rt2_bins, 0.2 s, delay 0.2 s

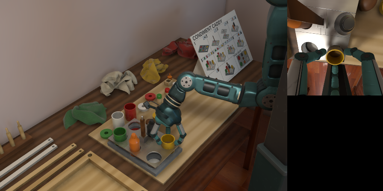R 222 255 84, 1 1 -100, 7 -100 -1, 55, tips 0 -36 152, 31 18 152, -31 18 152. Base. Camera -532 614 887, 76 -28 -59, -37 -93 -5

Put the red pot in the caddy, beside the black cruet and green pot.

0 156 125 148 126 129 126 132 128 128 128 128 128 128 128 128 128 128 128 128
